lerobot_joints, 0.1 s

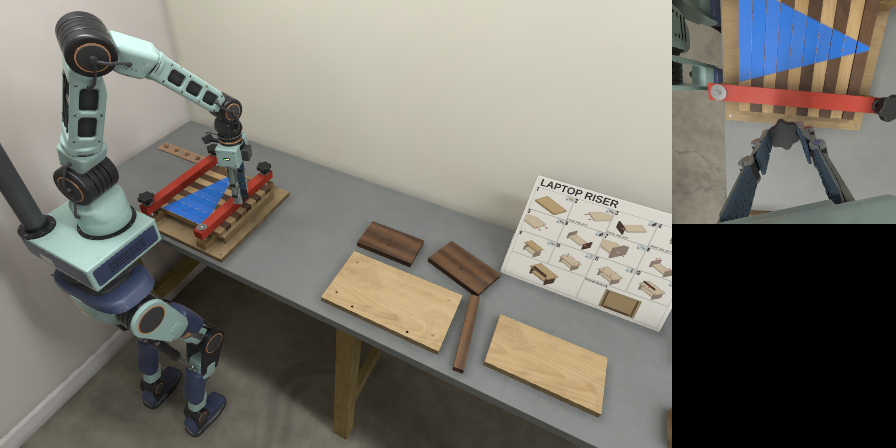R joints 83 19 54 127 -22 44 -124, 332 -207 154, 0 0 -100, 94 35 0, 42. Torso joints 403. Base. Camera -432 -949 991, 64 35 -68, 49 -87 2
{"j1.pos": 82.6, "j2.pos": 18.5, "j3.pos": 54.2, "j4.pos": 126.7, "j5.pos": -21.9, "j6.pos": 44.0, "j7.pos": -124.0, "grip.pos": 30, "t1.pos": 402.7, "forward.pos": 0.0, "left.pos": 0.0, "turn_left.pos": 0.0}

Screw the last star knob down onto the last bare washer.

{"j1.pos": 89.9, "j2.pos": 14.7, "j3.pos": 60.1, "j4.pos": 130.8, "j5.pos": -19.0, "j6.pos": 43.7, "j7.pos": -138.8, "grip.pos": 23, "t1.pos": 402.7, "forward.pos": 0.0, "left.pos": 0.0, "turn_left.pos": 0.0}
